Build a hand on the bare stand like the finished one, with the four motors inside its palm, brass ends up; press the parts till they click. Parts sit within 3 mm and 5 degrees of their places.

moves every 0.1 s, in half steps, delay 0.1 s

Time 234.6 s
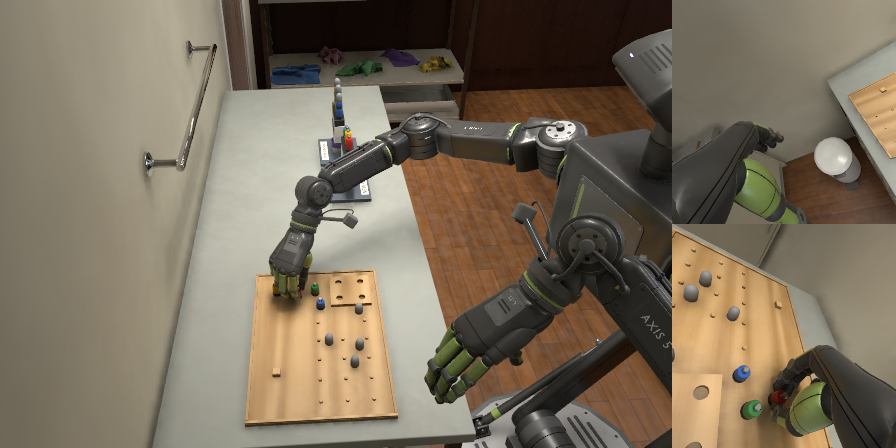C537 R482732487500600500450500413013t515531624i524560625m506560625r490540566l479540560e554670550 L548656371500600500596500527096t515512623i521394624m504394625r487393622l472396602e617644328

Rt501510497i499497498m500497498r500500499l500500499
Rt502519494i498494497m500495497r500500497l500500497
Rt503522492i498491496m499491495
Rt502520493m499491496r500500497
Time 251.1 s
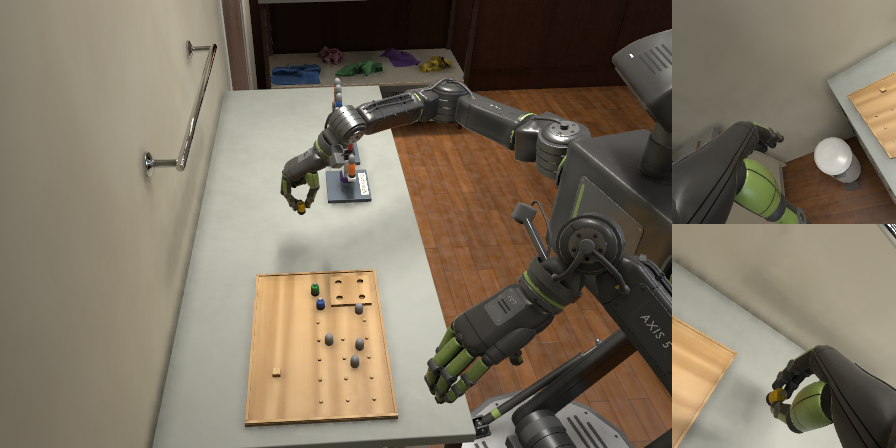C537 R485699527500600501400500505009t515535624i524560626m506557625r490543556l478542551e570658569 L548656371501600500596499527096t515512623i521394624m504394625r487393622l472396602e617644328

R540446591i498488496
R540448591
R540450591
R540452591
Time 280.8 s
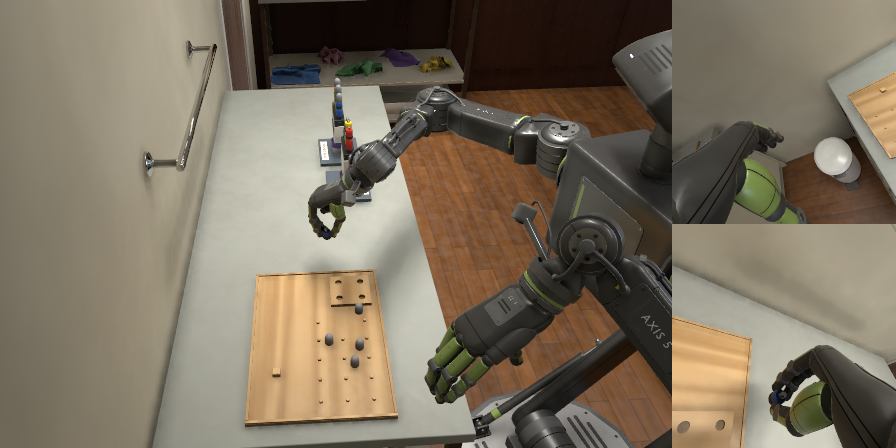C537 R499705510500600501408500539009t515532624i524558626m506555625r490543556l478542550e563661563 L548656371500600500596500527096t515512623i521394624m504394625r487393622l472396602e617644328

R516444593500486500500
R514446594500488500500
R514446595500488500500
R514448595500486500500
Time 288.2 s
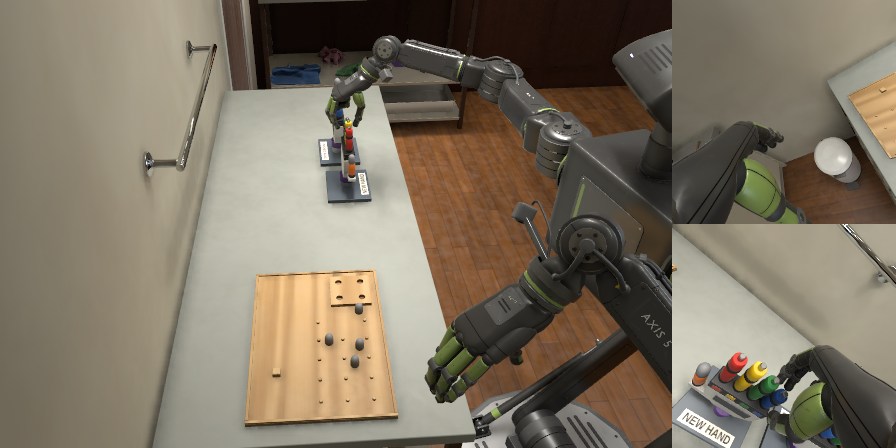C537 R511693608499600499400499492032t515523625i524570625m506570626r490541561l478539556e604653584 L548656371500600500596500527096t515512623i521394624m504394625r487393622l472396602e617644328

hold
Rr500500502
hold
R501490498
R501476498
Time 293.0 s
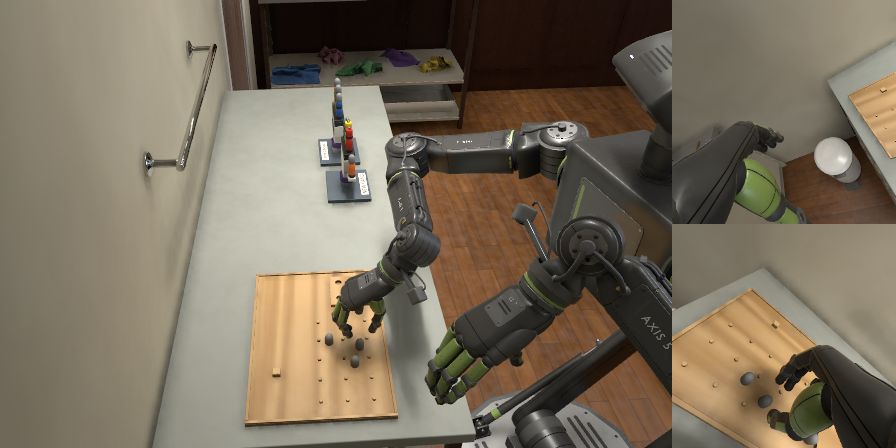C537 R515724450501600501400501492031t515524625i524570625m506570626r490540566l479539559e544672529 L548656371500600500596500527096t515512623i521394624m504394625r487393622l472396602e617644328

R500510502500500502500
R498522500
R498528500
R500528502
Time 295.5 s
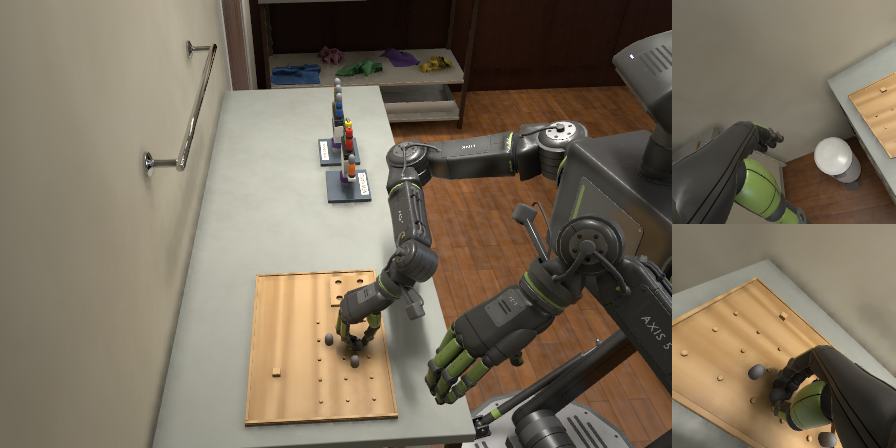C537 R515733451500600501400500492007t515537624i524562626m506556624r490540562l479539555e545677529 L548656371500600500596500527096t515512623i521394624m504394625r487393622l472396602e617644328

Ri498489497r500500497l500500498
Ri498489496l500500498
Rt502518494i498488496r500501497l500501498
R500484502t502518493
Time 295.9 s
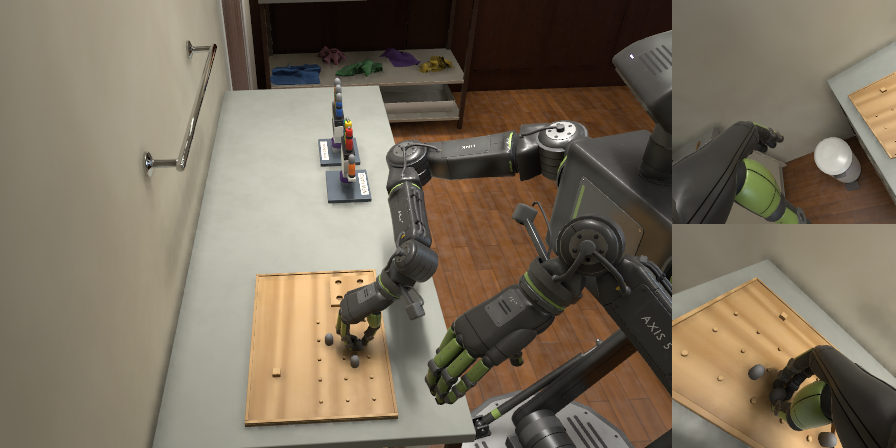C537 R515733451500600501400500492007t515537624i525562626m505556624r490540558l479540553e545677529 L548656371500600500596500527096t515512623i521394624m504394625r487393622l472396602e617644328

R501466506l500501499e496478507
R502446524t502519493i497488496r499501499l500501499
R503434545t503519493m500494498
R503428567i497487495m500494497r499501499l500501499
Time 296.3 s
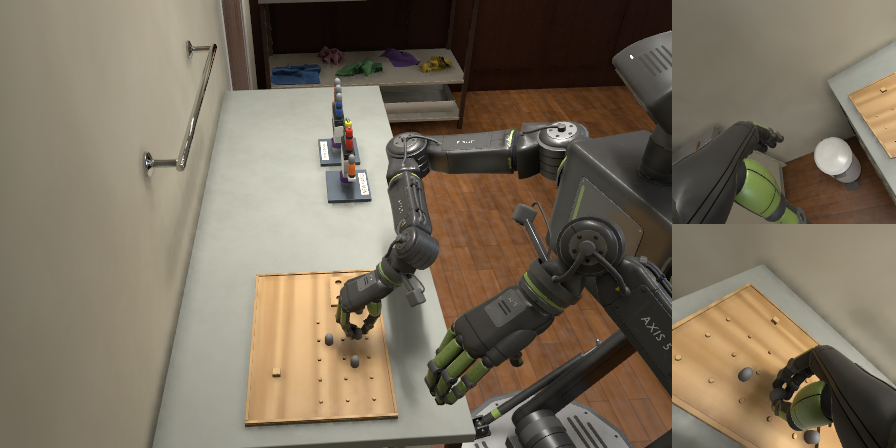C537 R515725454500600502400500492007t514537624i525562626m505556624r490541557l479541552e545673531 L548656371501600500596499527096t515512623i521394624m504394625r487393622l472396602e617644328

R500428582m500493497r500501499
R501434593t503521492i497486495
R501440595r500501499e548460585
R502446597e556462583
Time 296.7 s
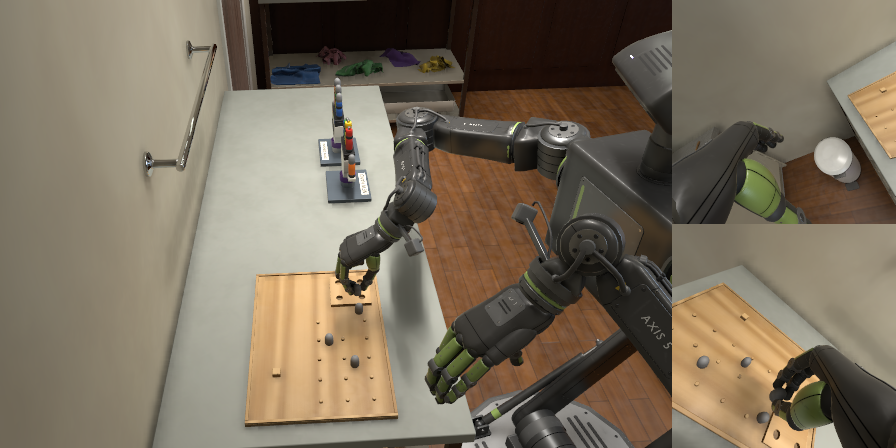C537 R515711471500600501400500492007t514537624i524562626m505556624r490542556l478542551e551665547 L548656371500600500596500527096t515512623i521394624m504394625r487393622l472396602e617644328

R501448599e566470582
R501452601e574478578
R501452601e575476568
R501456601e580480562
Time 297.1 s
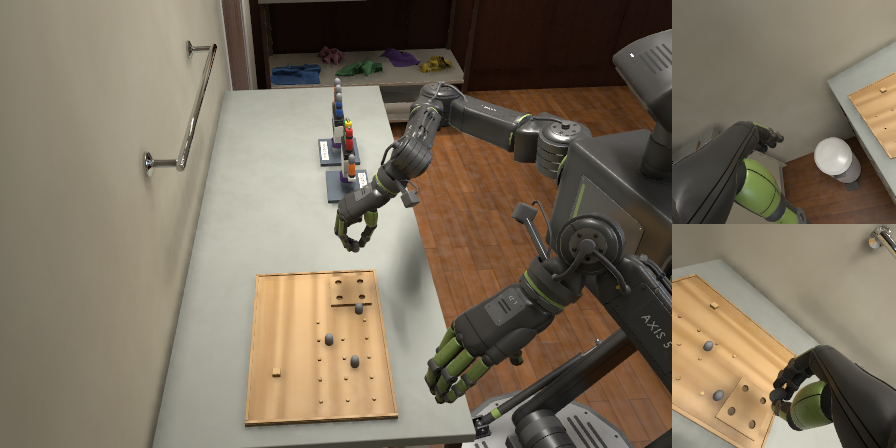C537 R514700493500600501400500492007t514537624i524562626m505556624r490543556l478542551e565658565 L548656371500600500596500527096t515512623i521394624m504394625r487393622l472396602e617644328

R501456601
R502458603
R502460603
R502460605
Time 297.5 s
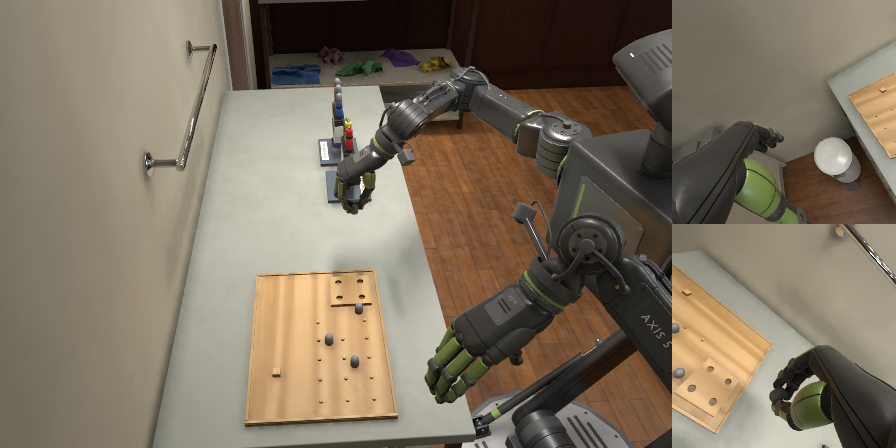C537 R514691515500600501400500492007t514537624i524562626m505556624r490543556l478542551e582655577 L548656371501600500596499527096t515512623i521394624m504394625r487393622l472396602e617644328

R502462605
R502464605
R502466603
R502466605e544502511
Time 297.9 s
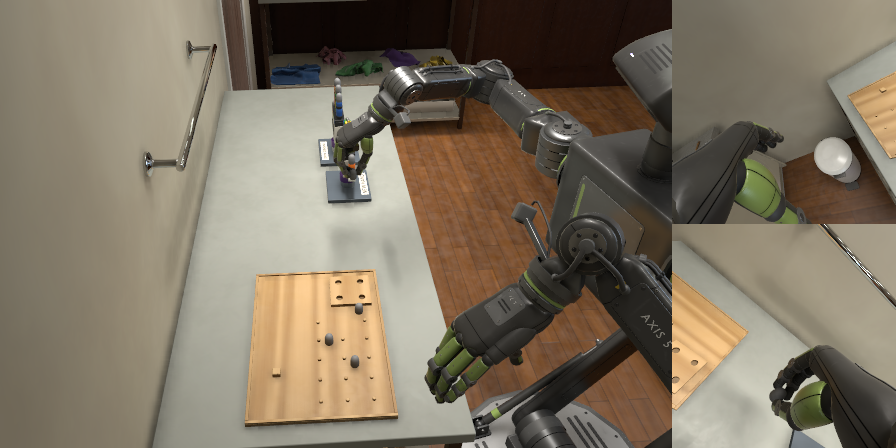C537 R514684537500600501400500492007t514537624i524562626m505556624r490543556l478542551e597653582 L548656371501600500596499527096t515512623i521394624m504394625r487393622l472396602e617644328

R500468605e537506507
R500470605e528506505
R501472607
R503474607
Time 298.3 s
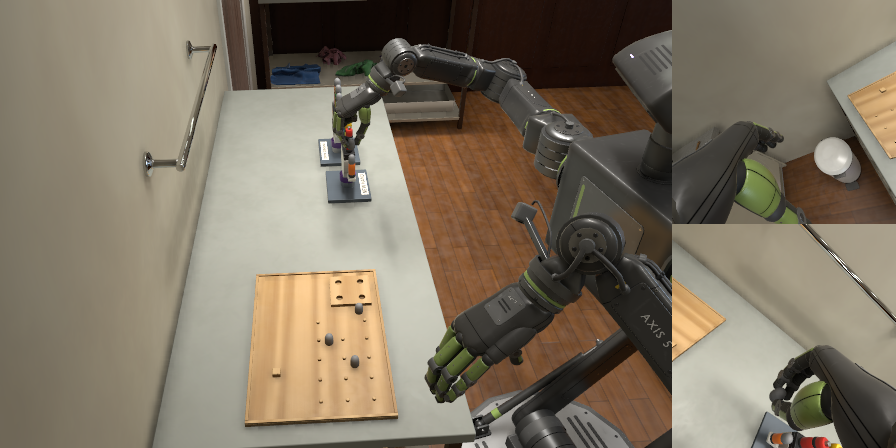C537 R514677560500600500400500492007t514537624i524562626m505556624r490543556l478542551e605654584 L548656371500600500596500527096t515512623i521394624m504394625r487393622l472396602e617644328

R502478605i498485495m500494498
R502486603
R501498595
R500514566
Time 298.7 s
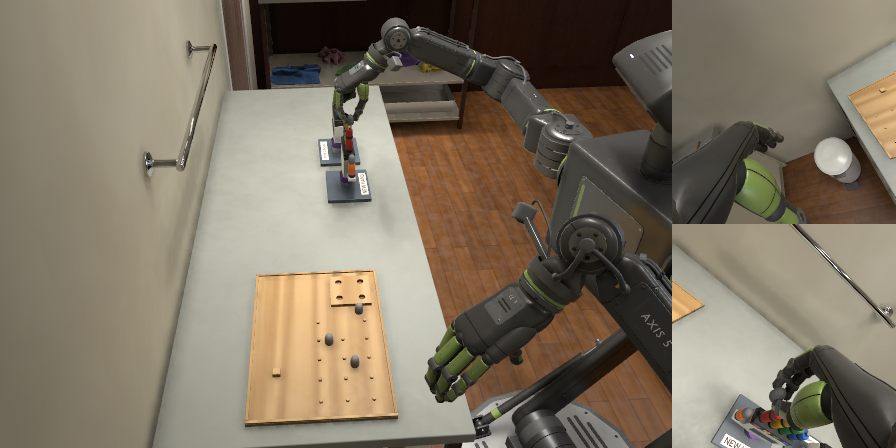C537 R514674583500600500400500492006t514537624i525562626m505556625r490543556l478542551e607653584 L548656372500600500596500527096t515512623i521394624m504394625r487393622l472396602e617644328

R500526533
R501518510
hold
hold
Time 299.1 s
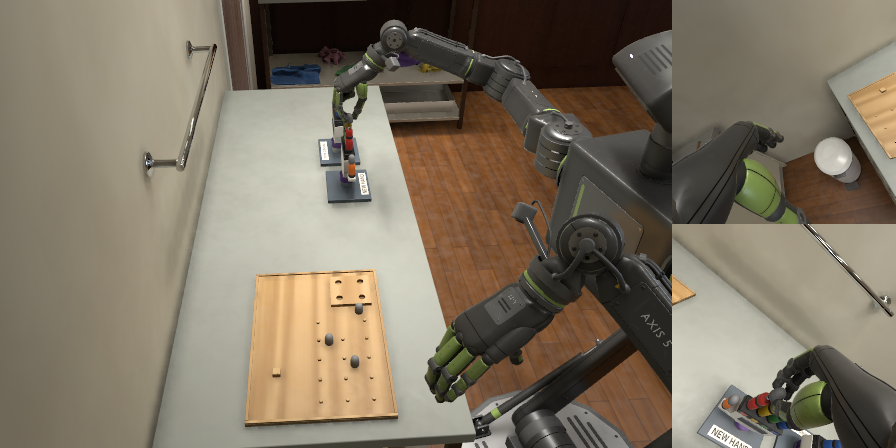C537 R513678590500600501400500492006t514537624i525561626m505556625r490543556l478542551e608653584 L548656372500600500596500527096t515512623i521394624m504394625r487393622l472396602e617644328

Rt503520492i496485494
hold
hold
R501498496
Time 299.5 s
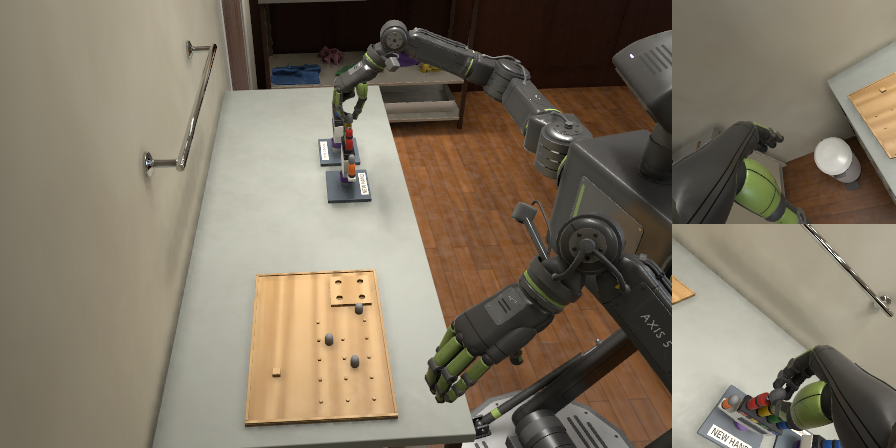C537 R513678590500600501400500492007t514537624i524562626m505556625r490543556l478542551e608653584 L548656371500600500596500527096t515512623i521394624m504394625r487393622l472396602e617644328

hold
hold
R501496498
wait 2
R501504498
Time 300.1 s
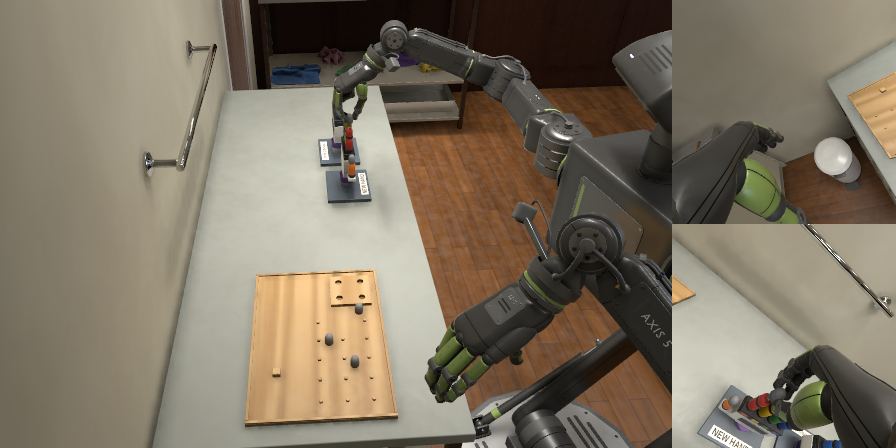C537 R513678590500600501400500492007t514537624i524562626m505556625r490543556l478542551e608653584 L548656371500600500596500527096t515512623i521394624m504394625r487393622l472396602e617644328

R500510498
R500510498
R501508498
R501506498
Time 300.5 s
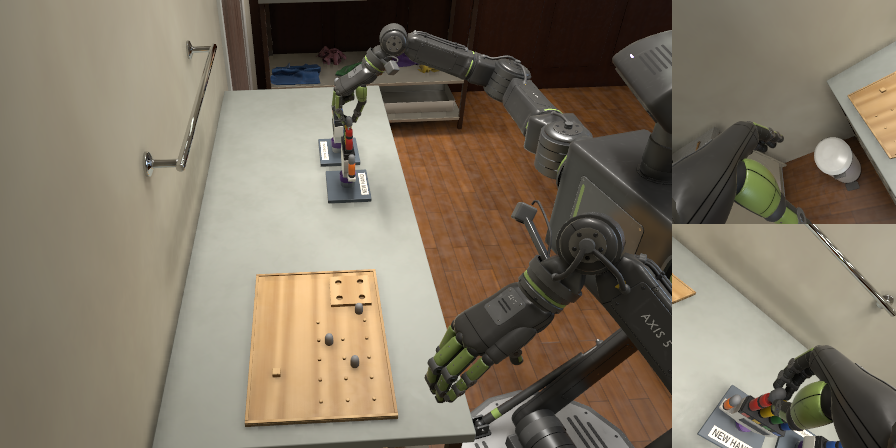C537 R513680590500600501400500492007t514537624i524562626m505556625r490543556l478542551e608653585 L548656372500600500596500527096t515512623i521394624m504394625r487393622l472396602e617644328

R502504500
R501504498
R501506498
hold
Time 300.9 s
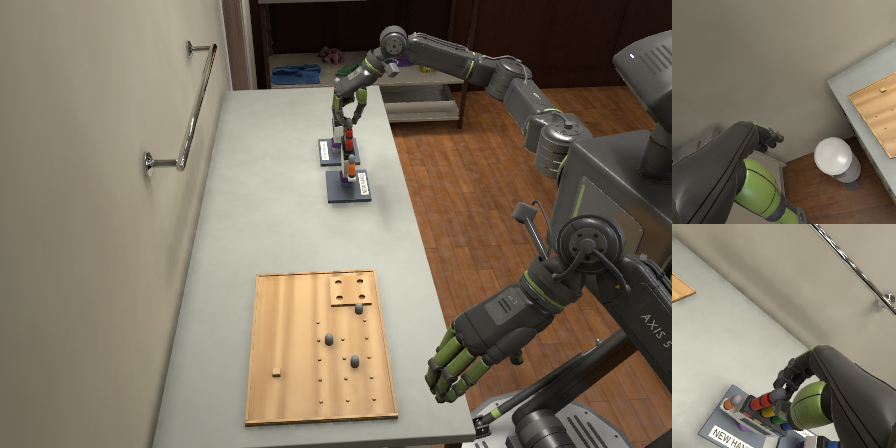C537 R513681590500600501400500492007t514537624i524562626m505556625r490543556l478542551e609653585 L548656371500600500596500527096t515512623i521394624m504394625r487393622l472396602e617644328

hold
R502510500t504522491i497483493
R502518501t504524490i497482493m500493496
R502522501
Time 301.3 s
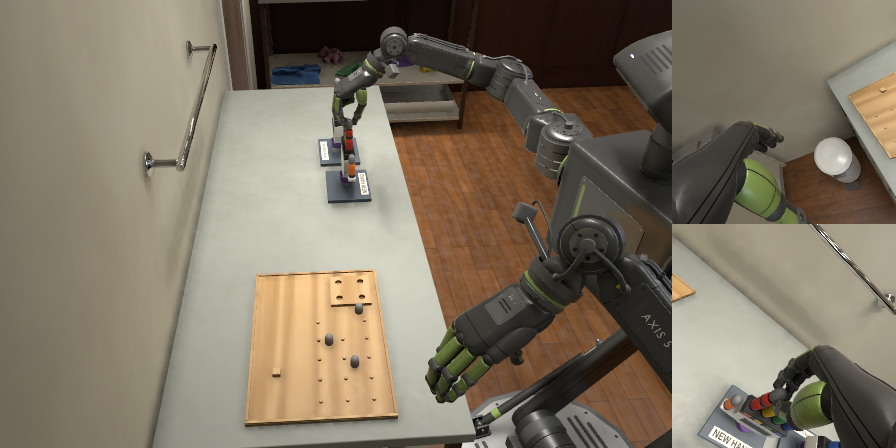C537 R513682590499600501400499492006t514537624i524561625m505556625r490543556l478542551e609653585 L548656371500600500596500527096t515512623i521394624m504394625r487393622l472396602e617644328

R503526503
R505530505
R505534505t504526489i498486495m500491496
R503536505
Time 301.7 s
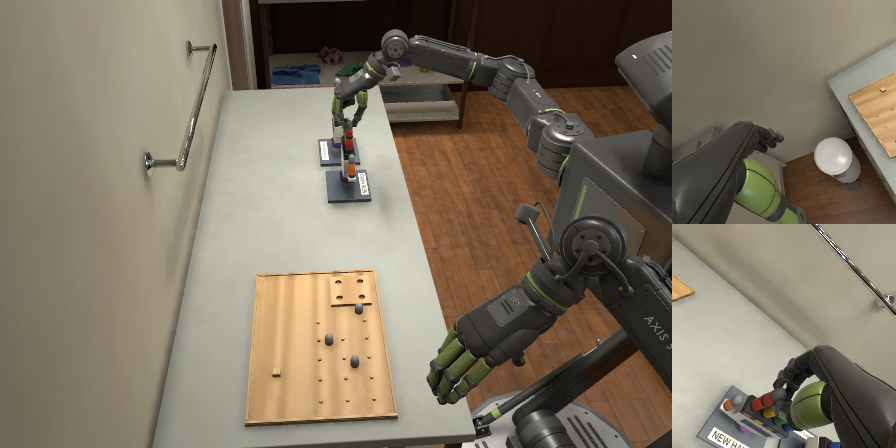C537 R513683590498600501400498492006t514537624i524561625m505555622r490543556l478542551e610653585 L549656371500600500596500527096t515512623i521394624m504394625r487393622l472396602e617644328

R503532505
R503526505
R503518503
R500510502
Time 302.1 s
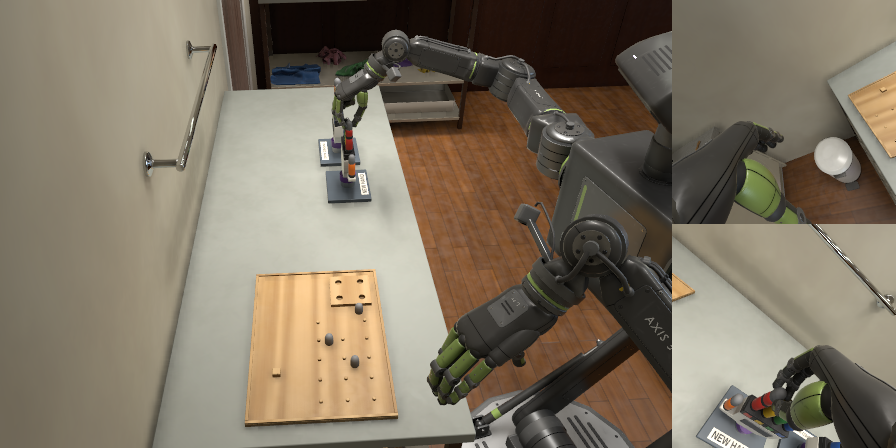C537 R513683590498600501400498492006t514537624i525561625m505555622r490543556l478542551e610653585 L549656371500600500596500527096t515512623i521394624m504394625r487393622l472396602e617644328

R500504500
R502504500
hold
hold
R502498500
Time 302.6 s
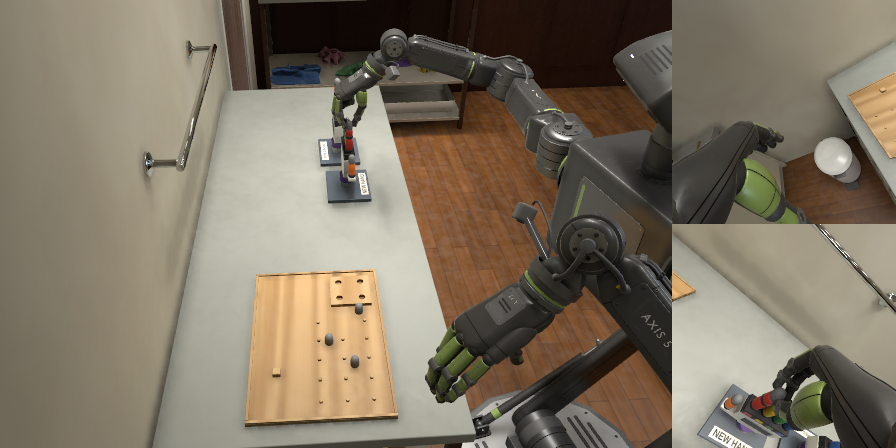C537 R513683590499600501400499492006t514537624i525561625m505555623r490543556l478542551e610653585 L548656371500600500596500527096t515512623i521394624m504394625r487393622l472396602e617644328

R502494500
R501494498
R501494498
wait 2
Rt502513496i498493498m500495498
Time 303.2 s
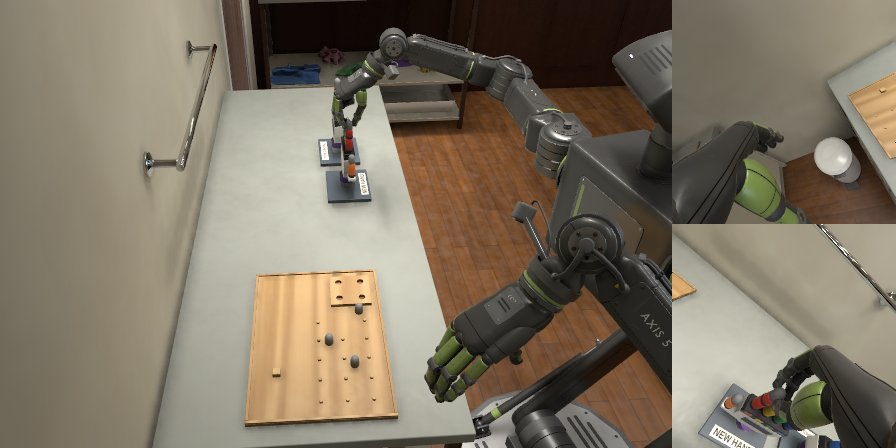C537 R513683590500600501400500492006t514537624i525561626m506555623r490543556l478542551e609653585 L548656372500600500596500527096t515512623i521394624m504394625r487393622l472396602e617644328

Rt500499500i500499500m500499500
Rt500498500i500502500m500502500
Rt500496500i500504500m500504500
Rt500489499i500510499m500512500r500499502l500499501
Rt500489500i499509500m500514501r500497503l501497503
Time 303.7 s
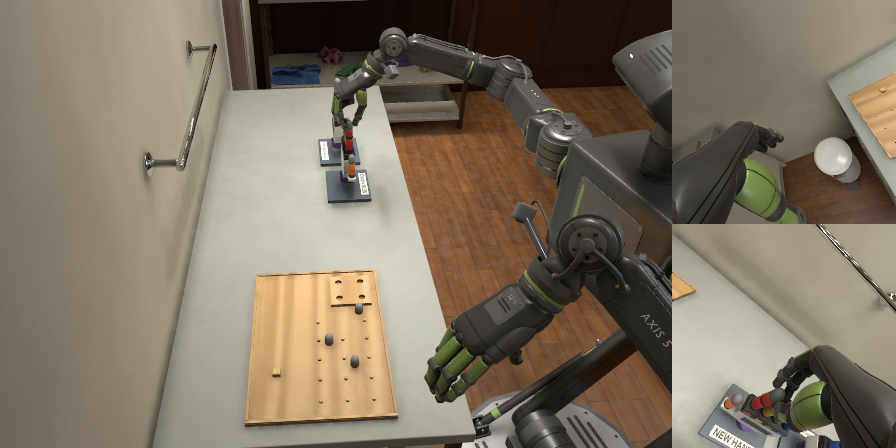C537 R513683590500600501400500492011t514534625i525564626m506557624r490543556l478542551e609653585 L548656372500600500596500527096t515512623i521394624m504394625r487393622l472396602e617644328

Rt501492500i499503500m501510501r500498506l501498505
Rm501503501r500499504
Rt501500500l500500503
Rr500501504l500501503
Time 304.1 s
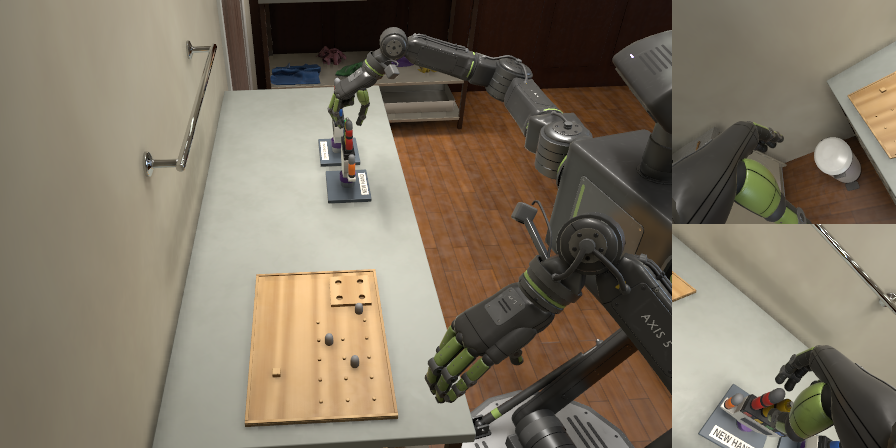C537 R513682590500600501400500492030t515524624i524570626m506569625r490540561l479539555e609653585 L548656371500600500596500527096t515512623i521394624m504394625r487393622l472396602e617644328

Ri500499500
Rl500500502
Rr500500502
R501490498r500499501l500500501
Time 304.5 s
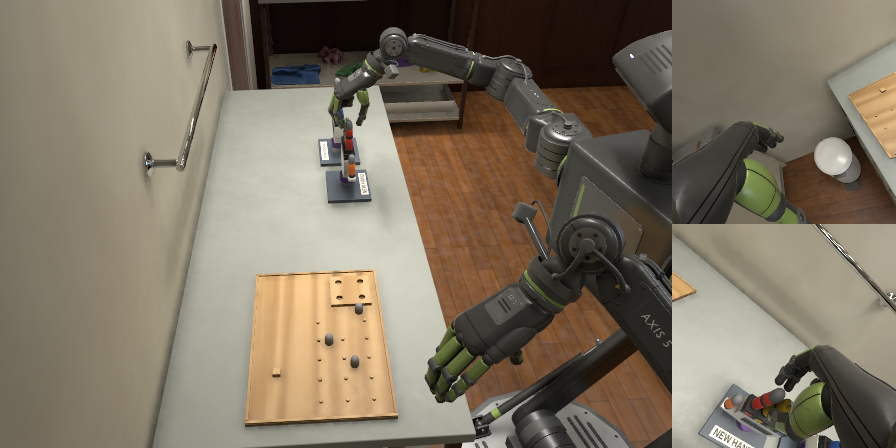C537 R513682590500600501400500492029t515525624i524569626m507569625r490541565l478540558e609653585 L548656371500600500596500527096t515512623i521394624m504394625r487393622l472396602e617644328

R501476496l501500501
R503468479500498500500e490506501
R502470450
R502482421500496500500t500499500i500501500m500501500
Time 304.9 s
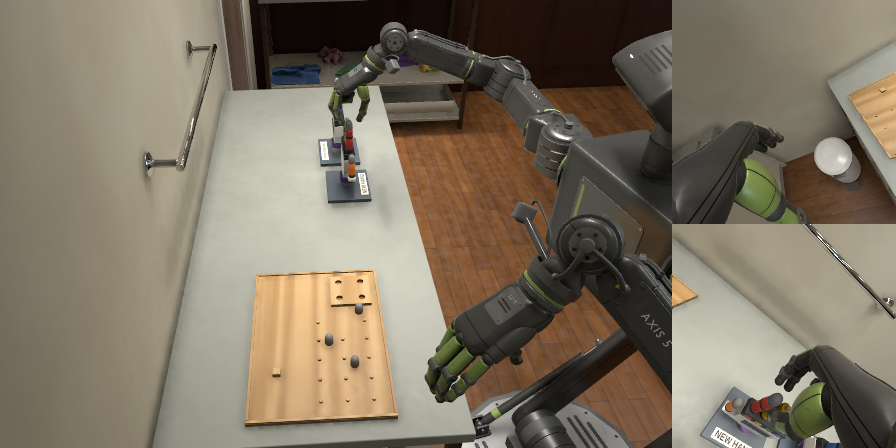C537 R513678587500600501400500491029t515525624i524569626m507569625r490540566l479539559e608653585 L548656372500600500596500527096t515512623i521394624m504394625r487393622l472396602e617645328

R503496400500494500500
R503506392500494500500
R503512390500494500500
R501518392500494500500
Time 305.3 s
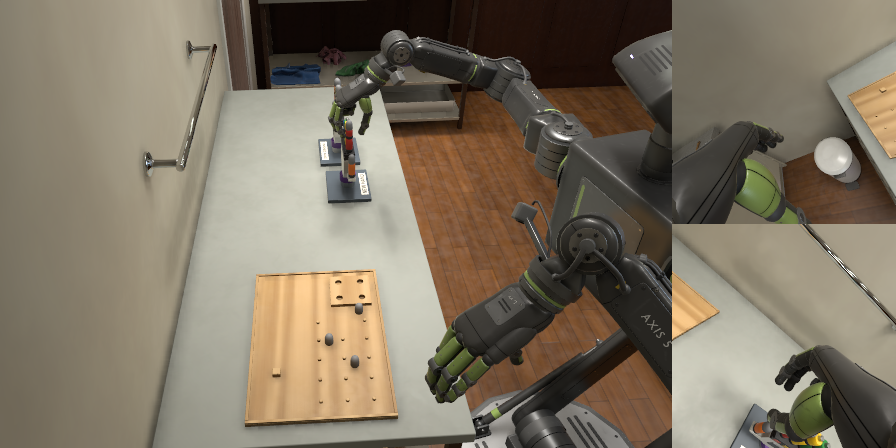C537 R514678566500600501401500488031t515524624i524570626m507569625r490540566l479539559e608653584 L548656371500600500596500527096t515512623i521394624m504394625r487393622l472396602e617645328

R501522392500494500500
R503524392500494500500
R503524392500494500500
R501526392498494500500
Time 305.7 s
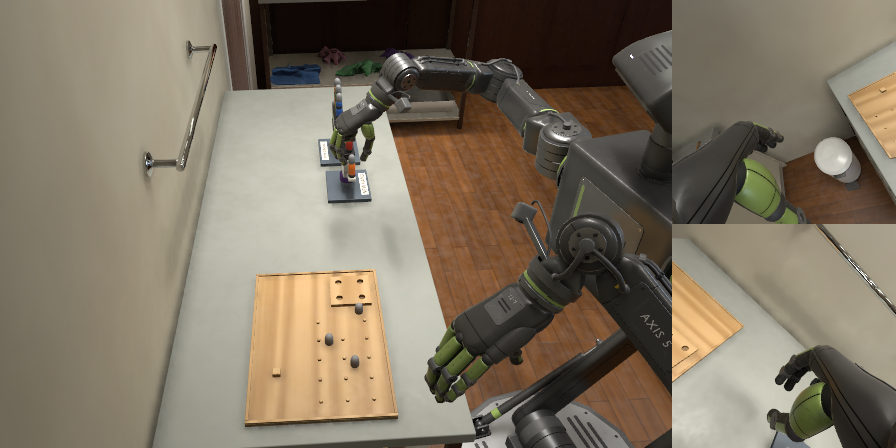C537 R514684540500600502401500483031t515524624i524570626m507569625r490540566l479539559e601653583 L548656371500600500596500527096t515512623i521394624m504394625r487393622l472396602e617644328

R502530394498494500500
R502532396500494500500
R502534396500494500500
R503536398e431506474
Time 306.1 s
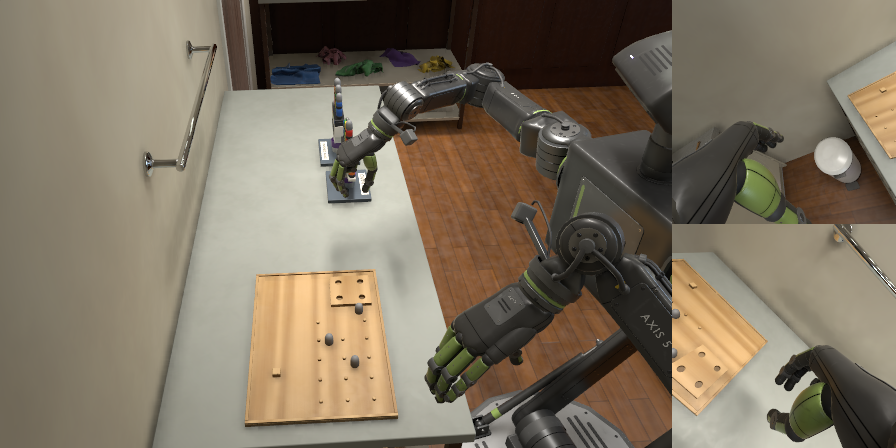C537 R514690520500600501402500479031t515524624i524570626m507569625r490540566l479539559e592654581 L548656371500600500596500527096t515512623i521394624m504394625r487393622l472396602e617644328

R503540398500496500500e429504466 Le502496500
R503542400500494500500
R504546402500494500500
R502550404500494500500
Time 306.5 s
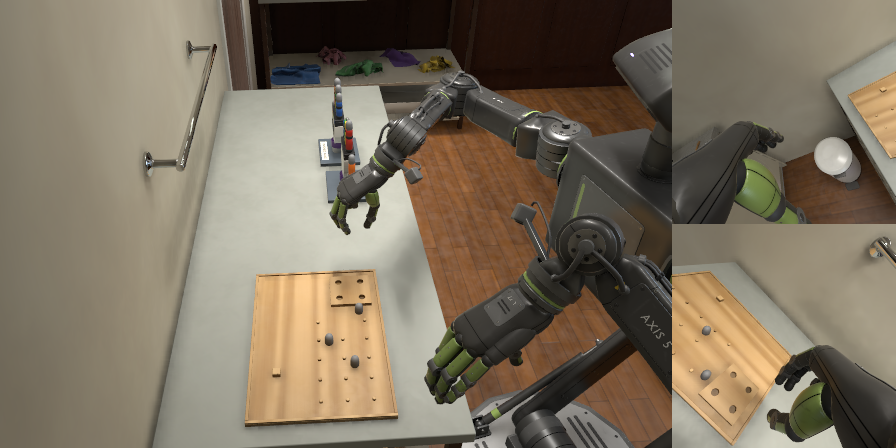C537 R515699499500600502403501476031t515524624i524570626m507569625r490540566l479539559e577656574 L548656371501600500596499527096t515512623i521394624m504394625r487393622l472396602e617644328

R503556408
R504562418498496500500e443528446
R503570431498496500500e455528452
R502566452
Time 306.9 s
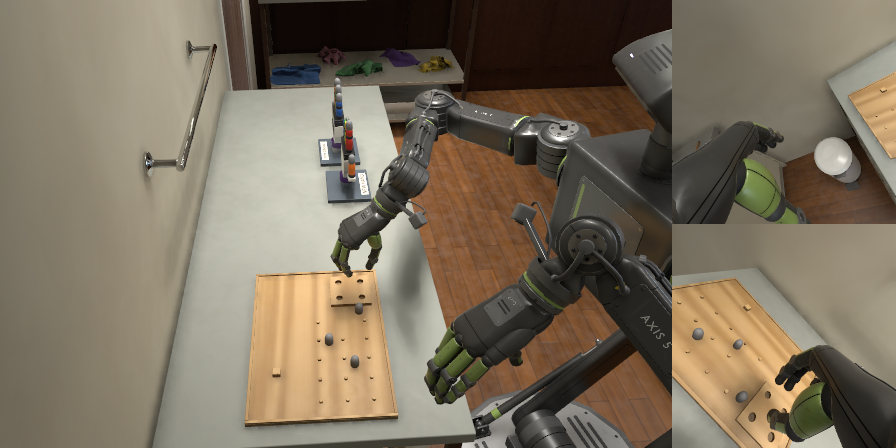C537 R515713480500600501404501472031t515524624i524570626m507569625r490540566l479539559e562662562 L548656371501600500596499527096t515512623i521394624m504394625r487393622l472396602e617644328

R502556475
R502536491
R502514500
hold
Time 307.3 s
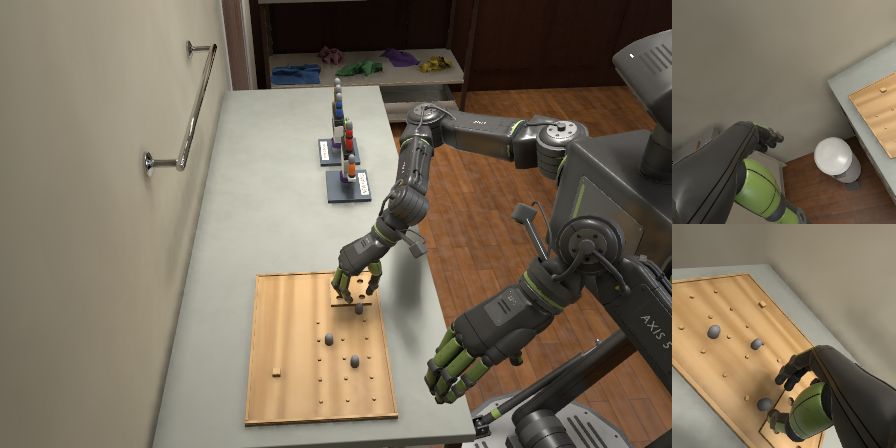C537 R515723475500600501404501472031t515524624i524570626m507569625r490540566l479539559e558667556 L548656371500600500596500527096t515512623i521394624m504394625r487393622l472396602e617644328

R500498502
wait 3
R500498502
hold
hold
R502498501
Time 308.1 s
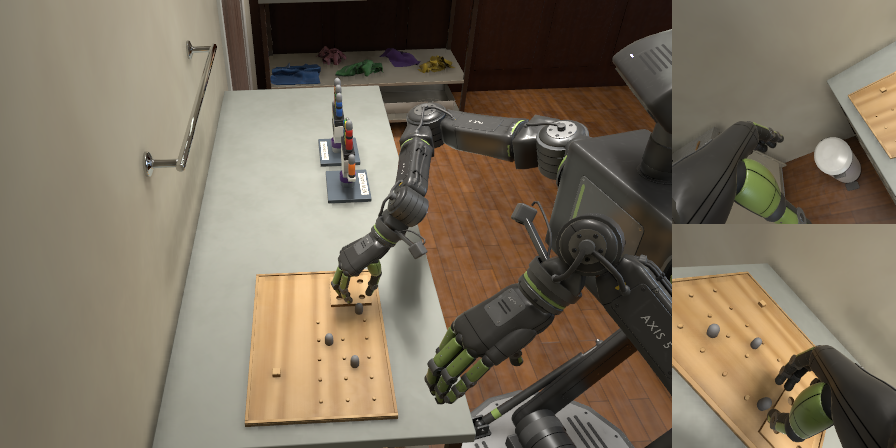C537 R515724475500600501404500472031t515524624i524570626m507569625r490540566l479539559e558667556 L548656371501600500596499527096t515512623i521394624m504394625r487393622l472396602e617644328

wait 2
R502510501
R502522501
R502530500
R502532500
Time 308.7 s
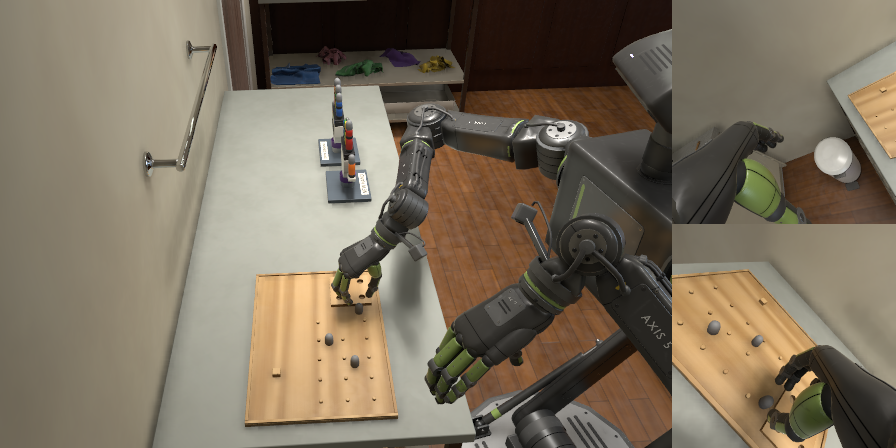C537 R515726475500600501404500472031t515524624i524570626m507569625r490540566l479539559e558669557 L548656371500600500596500527096t515512623i521394624m504394625r487393622l472396602e617644328

R502526501
R502520501
R502512500
R502506500
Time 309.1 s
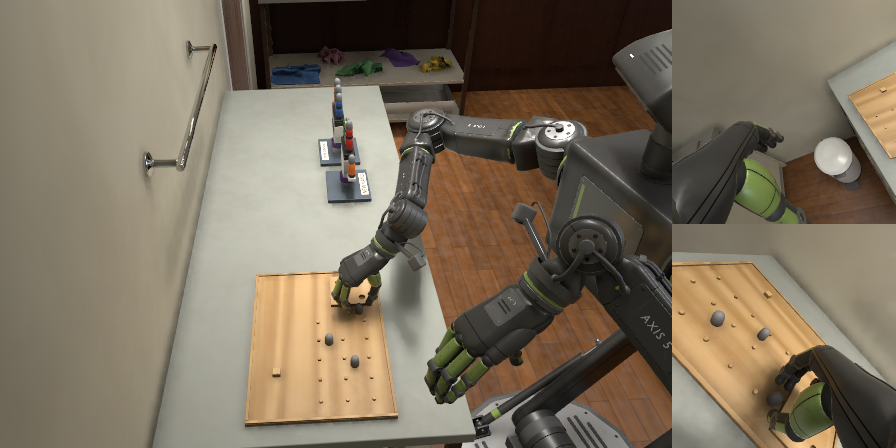C537 R515732475500600501404501472031t515524624i524570626m507569625r490540566l479539559e559671556 L548656371501600500596500527096t515512623i521394624m504394625r487393622l472396602e617644328

hold
hold
Rt500505500i500494500m500496500
hold
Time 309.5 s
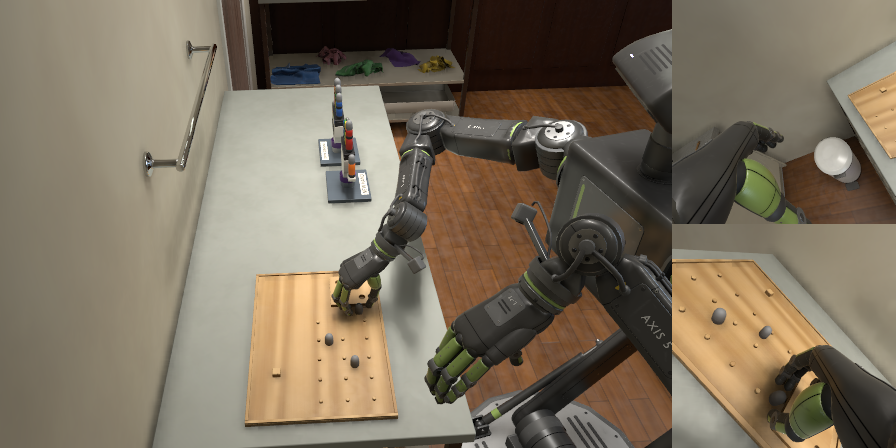C537 R515733475500600501404500472031t515524624i524570626m507569625r490540566l479539559e559672556 L548656371500600500596500527096t515512623i521394624m504394625r487393622l472396602e617644328

Rt500505500i500494500m500496500
Rt500505500i500494500m500496500
Rt500504500i500494500m500496500
Rt500504500i500494500m500496500
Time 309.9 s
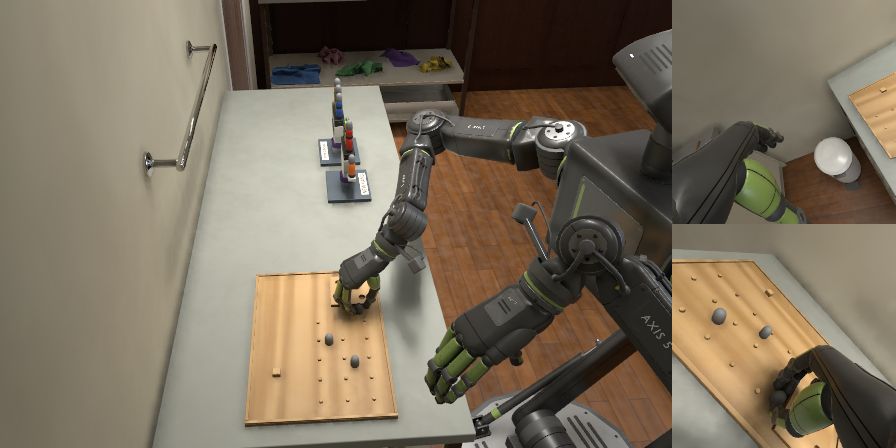C537 R516733475500600501404500472018t515530624i524562626m507564625r490540566l479539559e559672556 L548656371500600500596500527096t515512623i521394624m504394625r487393622l472396602e617644328

Rt500504500i500493499m500495500
Rt500499500i500498499m500495500
Rm500495500
Rt500500499m500495500
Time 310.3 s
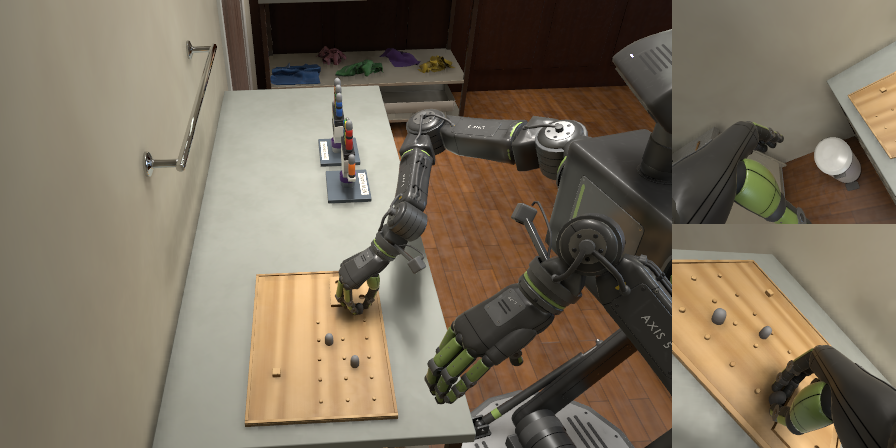C537 R515733475500600501404500472012t515531625i525558626m507558625r490540566l479539559e559672556 L548656371500600500596500527096t515512623i521394624m504394625r487393622l472396602e617644328

Rm500495500
Rt501506498i499498499m500499499
Rt501515496i498494498m499496497r500500498l500500498
Rt502522493i498491497m499493495r500500497
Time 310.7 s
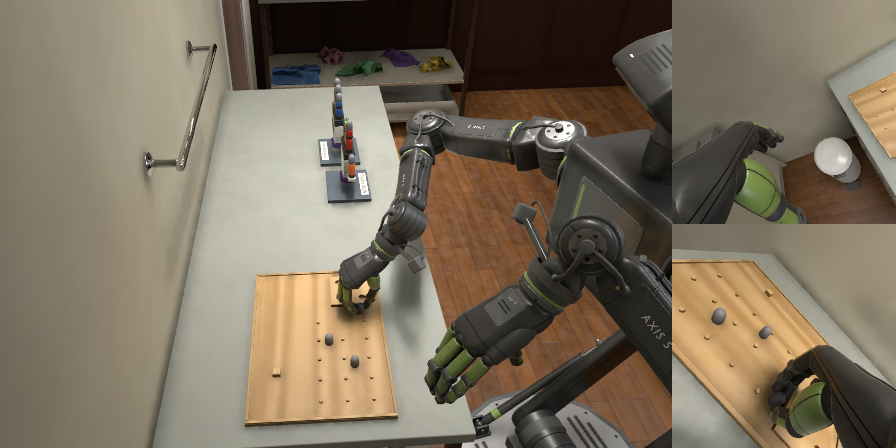C537 R515733475500600501404500472011t515530624i524557625m507556625r490540566l479539559e559672556 L548656371501600500596500527096t515512623i521394624m504394625r487393622l472396602e617644328

Rt502519494l501500497
Rt501514496i499492497m500494497r500500497
Rr500500497l501501498
Rl500500498
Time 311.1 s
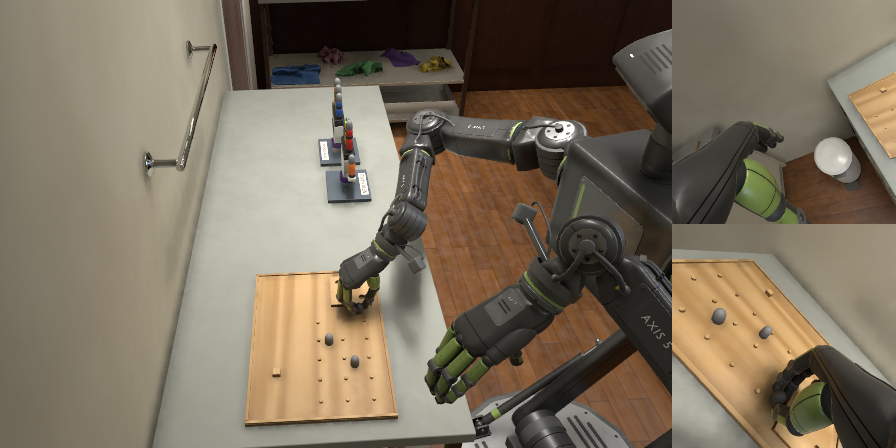C537 R515733475500600501404500472009t515533624i524557625m506556625r490540562l479540556e559672556 L548656371500600500596500527096t515512623i521394624m504394625r487393622l472396602e617644328

Rr500500497l500500498
R502496501
R502484501t502514496r500501497l500501498
R501466504
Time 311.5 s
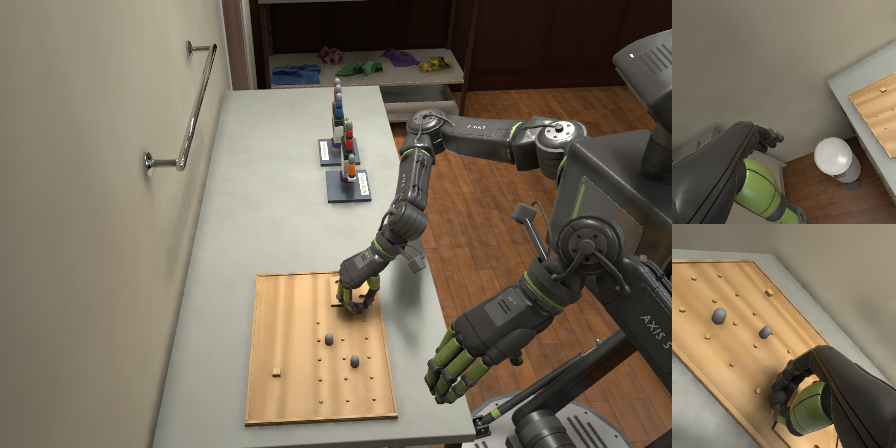C537 R516733476500600501404501472009t515533624i524557625m506556625r490540559l479540554e559672556 L548656371501600500596500527096t515512623i521394624m504394625r487393622l472396602e617644328

R501446518
R501432537r500501498l500501498e521460532
R500426558500502500500
R500426572500504500500
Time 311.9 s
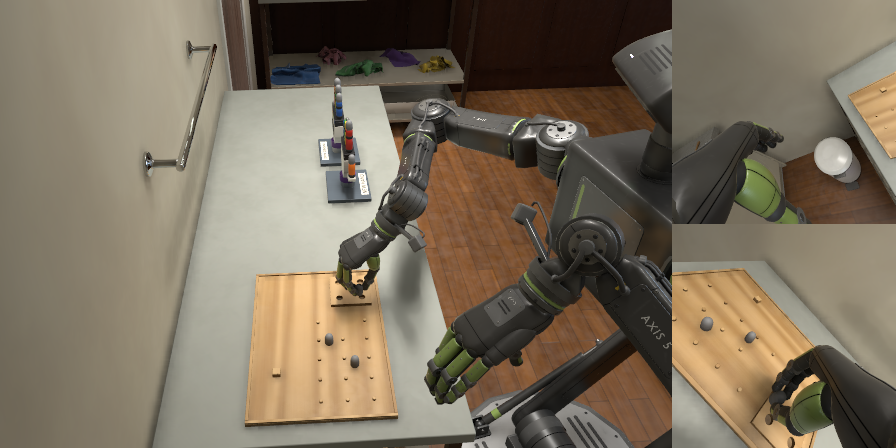C537 R515719483500600501404500472009t515533624i524557625m506556625r490542557l478541551e563664563 L548656371501600500596499527096t515512623i521394624m504394625r487393622l472396602e617644328

R500432582500504500500r499501499
R499436587500504500500
R500440591500504500500
R500442591500504500500
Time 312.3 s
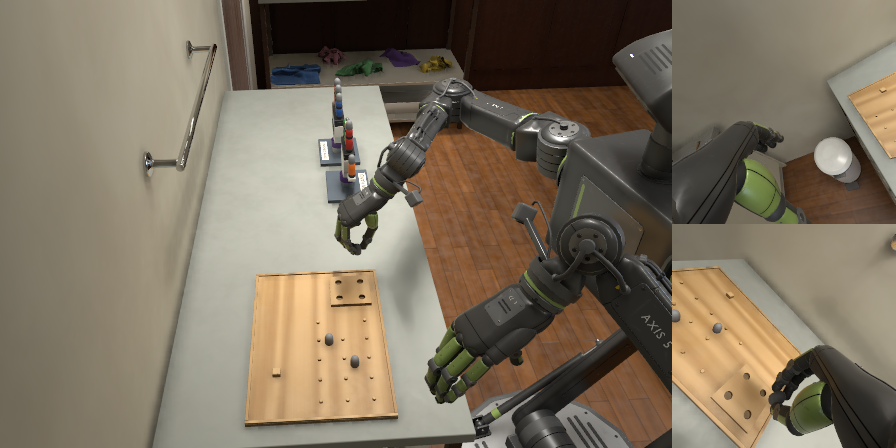C537 R515707499500600501403500475009t515533624i524557625m506556624r490542556l478542551e573659571 L548656371500600500596500527096t515512623i521394624m504394625r487393622l472396602e617644328

R499446593500506500500
R500448595500506500500
R500450597502504500500
R500452597502504500500
